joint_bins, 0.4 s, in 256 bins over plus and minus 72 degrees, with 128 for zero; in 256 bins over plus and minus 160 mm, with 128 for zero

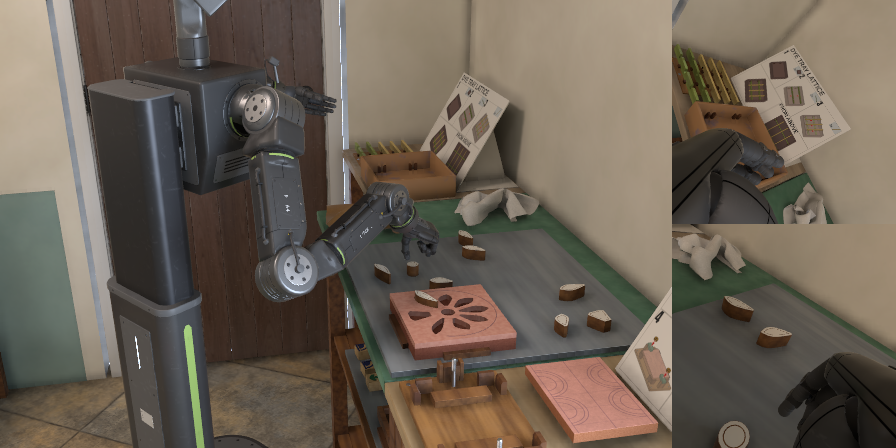R joints -30 25 21 133 25 -68 37, 359 -340 75, 13 25 -96, 88 -47 0, 23, tips 13 15 104, 13 64 105, 6 36 62, -8 34 55, -18 33 50. L joints 25 39 -19 125 -137 55 -69, 539 110 323, 34 -93 -15, -87 -37 33, 81, tips 13 10 103, 18 -89 104, 3 -89 105, -11 -90 102, -24 -88 86. Torso joints 788. Base. Camera -930 -1348 811, 66 65 -38, 69 -72 -3

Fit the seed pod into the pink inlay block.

131 120 120 122 114 132 133 78 128 128 128 128 128 128 128 128 128 128 128 128 128 128 128 128 128 128 128 128 128 128 255 128 128 128 128 128 128 128 128 128 128 128 128 128 128 128 128 128 128 128
